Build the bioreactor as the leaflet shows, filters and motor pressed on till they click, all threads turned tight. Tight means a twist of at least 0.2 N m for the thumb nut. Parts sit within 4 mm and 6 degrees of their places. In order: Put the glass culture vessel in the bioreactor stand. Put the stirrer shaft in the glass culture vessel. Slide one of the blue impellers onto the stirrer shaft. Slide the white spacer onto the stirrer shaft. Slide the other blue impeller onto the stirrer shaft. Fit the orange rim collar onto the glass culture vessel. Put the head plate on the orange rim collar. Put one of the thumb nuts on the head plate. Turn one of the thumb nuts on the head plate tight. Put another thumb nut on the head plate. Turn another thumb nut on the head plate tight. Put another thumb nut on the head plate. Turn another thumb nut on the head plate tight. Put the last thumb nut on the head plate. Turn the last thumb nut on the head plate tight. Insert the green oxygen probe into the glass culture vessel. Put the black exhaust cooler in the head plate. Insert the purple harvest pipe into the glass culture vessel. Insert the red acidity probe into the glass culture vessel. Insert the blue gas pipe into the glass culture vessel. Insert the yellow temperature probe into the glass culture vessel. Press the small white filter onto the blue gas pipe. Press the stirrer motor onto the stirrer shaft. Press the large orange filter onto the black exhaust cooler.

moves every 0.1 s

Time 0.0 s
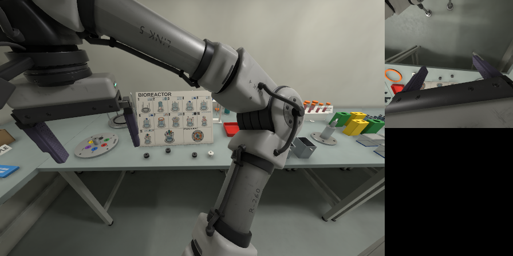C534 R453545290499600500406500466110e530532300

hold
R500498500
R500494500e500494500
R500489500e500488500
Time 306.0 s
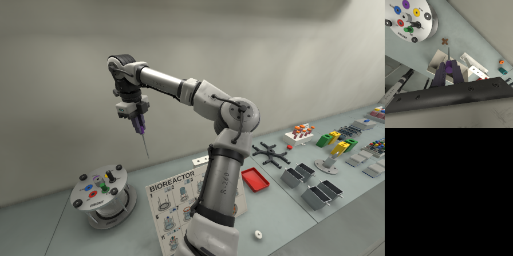C534 R440576351500600499534501594016e518543315

R437496484501507500500e451499515
R437496483501507501500e448505515
R438497483500507501500e446502509
R439498484500507500500
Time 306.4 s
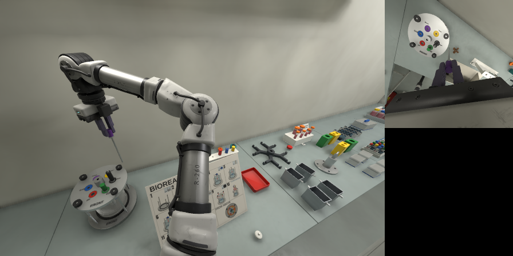C534 R413574344500600499544501590016e495542320

R440499484500506500500
R446505485501505500500
R455514488501505501500
R471525493500504501500
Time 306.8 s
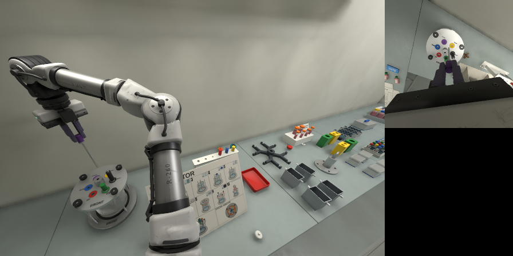C534 R390577338500600500551500586016e474543319

R484531496
R494527498
R498517499
R501509500
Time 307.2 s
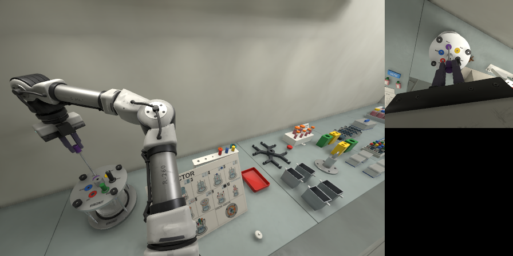C534 R385587337500600499553501585016e472547321

R501505501
hold
hold
hold
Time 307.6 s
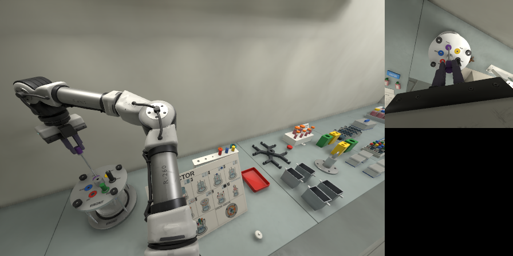C534 R385589337500600499553501585016e472548321

R500503499
R500506498
R500508498
R500508499
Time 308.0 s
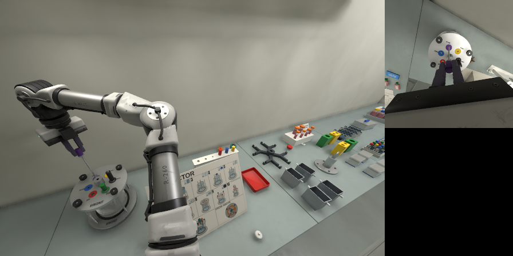C534 R385591336500600499553501585016e472549321

R500508500
R501507500
R501504500
hold
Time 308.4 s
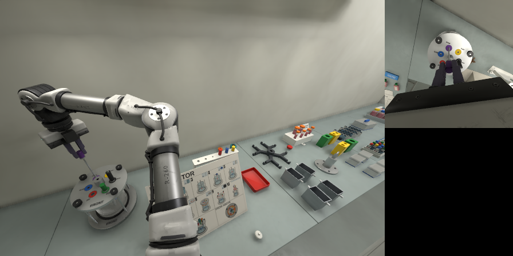C534 R385594336500600499553501585016e473550322

R500500500
hold
R500501500
R500507500
R500515500
R500528500
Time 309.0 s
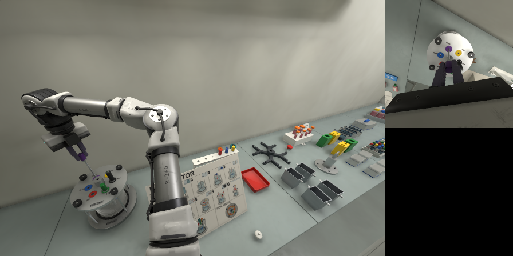C534 R385598336500600499553501585016e473551323

R500539500
R500547499
R500548499
R501544499
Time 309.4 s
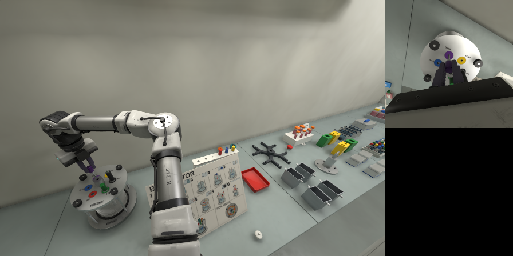C534 R385618336500600499553501585016e474559326

R501537499
R500526499
R501516499
R501507499
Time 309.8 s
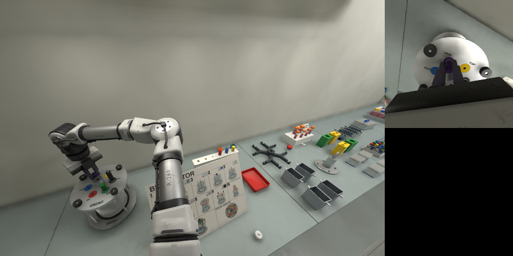C534 R385627337499600500553500585016e475565327

hold
hold
R500500500500500500500
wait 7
R500500500500500500511
hold
hold
hold
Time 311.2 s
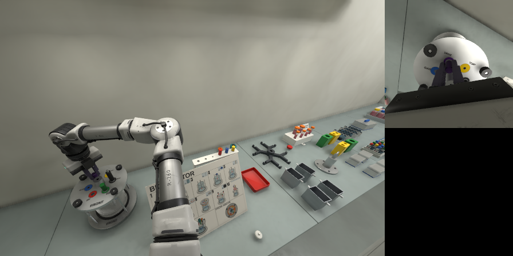C534 R385627337499600500553500585020e475564327

hold
hold
hold
hold
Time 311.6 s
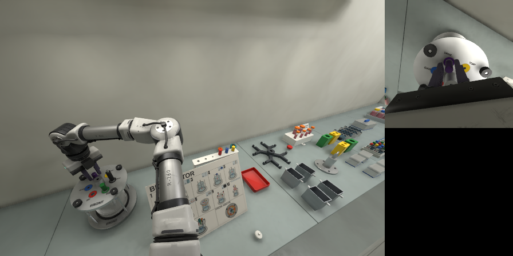C534 R385627337499600500553500585027e475564327

hold
hold
R500498500
R500496500
R500497500499500500500
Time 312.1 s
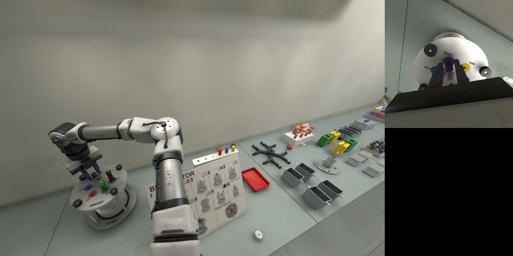C534 R385626337499600500553500585027e475564327

hold
hold
R500496500
R502489500500500500505
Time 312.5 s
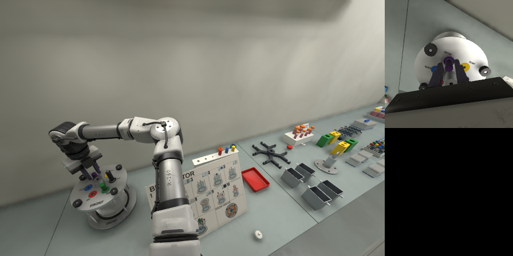C534 R385626337499600499553501585027e475564327

R509476502500499500500
R519466505500498500500
R532466509500497500500
R542472512500496500500
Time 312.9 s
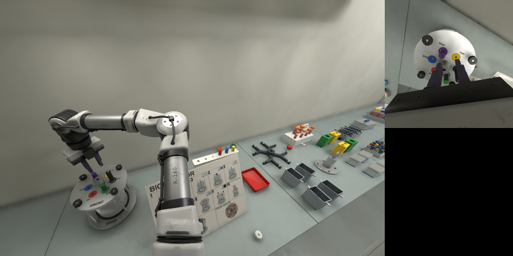C534 R393613339499600499550501586032e483558327

R550482515500495500500
R556490516500494499500
R560494516500494499500
R562495517500494500500
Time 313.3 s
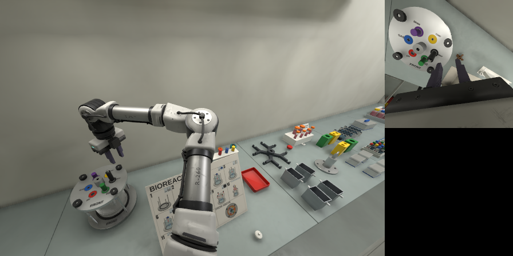C534 R417608345499600500543500590032e504555324

R563496518499493500500
R563496518499493500500
R562496517500494499500
R562497517500494499500
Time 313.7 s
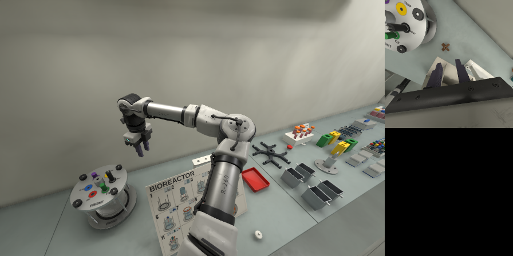C534 R444606352499600500534500594032e527556317

R563497517500494500500
R563496518500494500500
R563496518500494499500
R562496518500493499500
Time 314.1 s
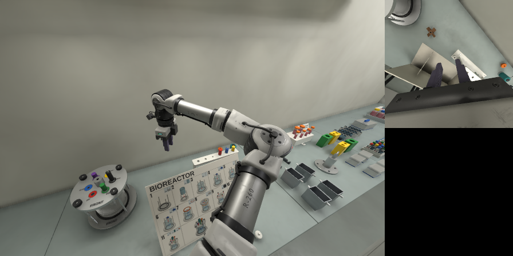C534 R471604360499600500525500597032e543559308

R562496518500493500500
R563496518500494500500
R563497518500494499500
R562497518500494499500
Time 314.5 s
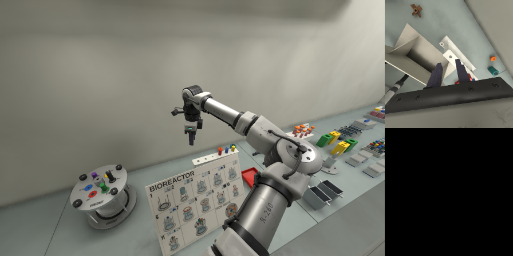C534 R498603367499600500516500599032e554562299

R562497518500494500500
R562497518500494500500
R556504515500494499500e507501491
R546513513500495499500e505498493
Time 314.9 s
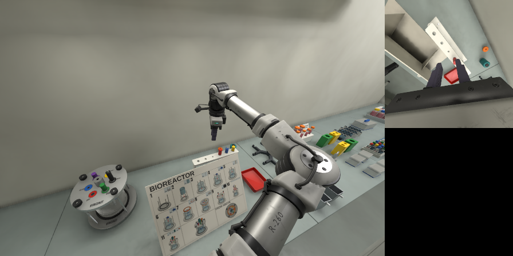C534 R524602375499600499507501600032e558563294

R531524509500496499500
R517530505
R507528502
R501518501501500500500
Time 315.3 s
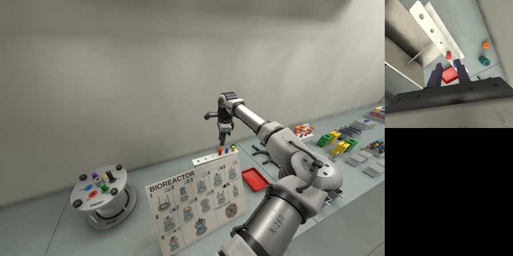C534 R534613377500600499503501600032e560567292

R499509500
R500504500
R500502500
hold
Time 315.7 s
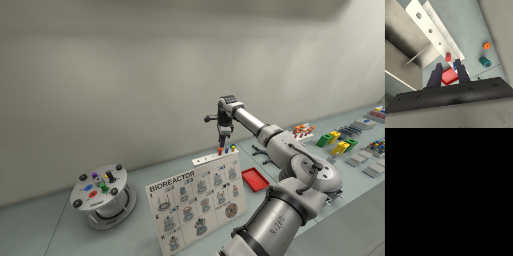C534 R534616377500600500503500600032e561569292

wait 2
R500500500
hold
R500501500
R500502500
hold
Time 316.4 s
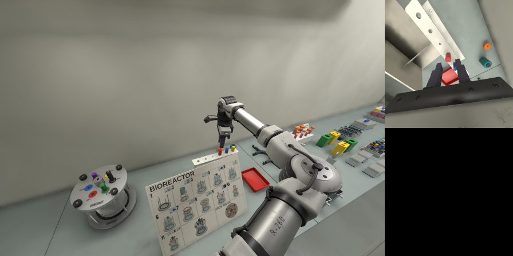C534 R534617377500600500503500600032e561569292

hold
hold
R500504500
R500509499
R501516499
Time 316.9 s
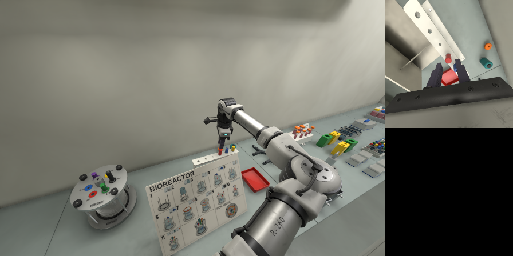C534 R534619377500600500503500600032e561570292

R501522499
R500525499
R500523499
R499518500
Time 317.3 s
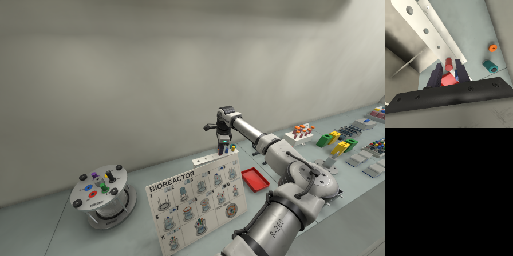C534 R534629377500600500503500600032e563575292

R500513500
R500506500
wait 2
R500500500500500500468
hold
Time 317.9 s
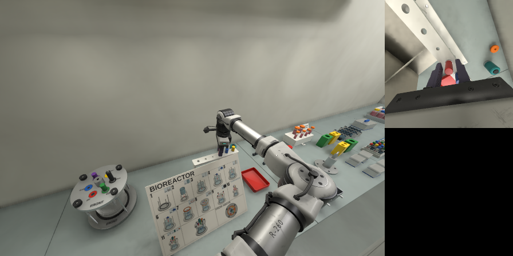C534 R534632377500600500503500600032e563576292

hold
hold
hold
hold
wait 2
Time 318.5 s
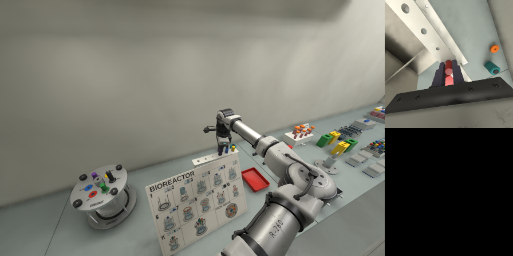C534 R534632377500600500503500600017e563576292

R500492500
R500482500
R500466500
R500453501
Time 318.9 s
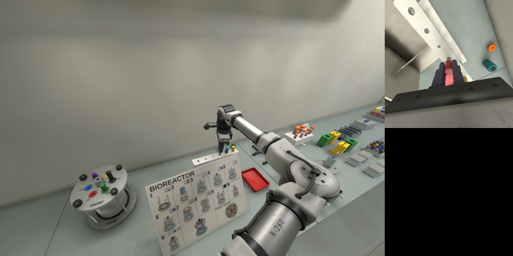C534 R534624377500600500503500600017e562572291

R500442501
R500437500
R498438499
R493445497500498500500
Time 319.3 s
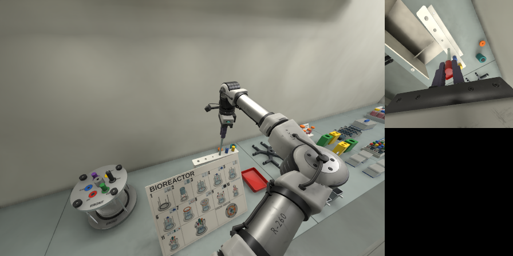C534 R534598377500600500503500600017e558560292

R479459491500495500500
R464473485500492500500
R451486479499490500500
R443493476499488500500
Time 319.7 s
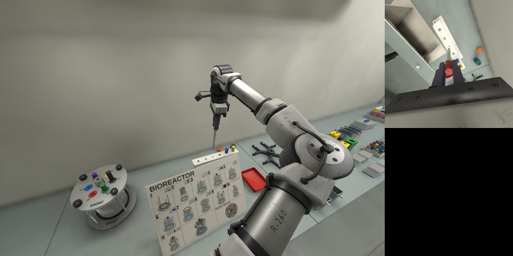C534 R519585371500600500492500600017e555553292

R440497475500487500500
R439497474500487501500
R439497474500487501500
R439497475499487500500
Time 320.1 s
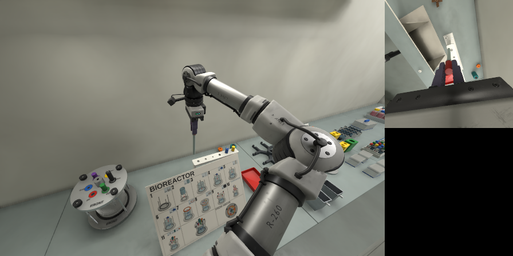C534 R493584360500600500473500596017e551551296

R438497475499487500500
R439497474500487501500
R439497474500487501500
R439497475500487500500
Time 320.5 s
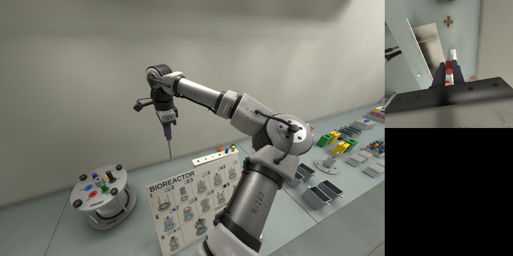C534 R467582349500600500455500589017e541548304

R439497475500487500500
R440497475500487501500e462490518
R440496474500487501500e458491518
R439496474500487500500e452504525
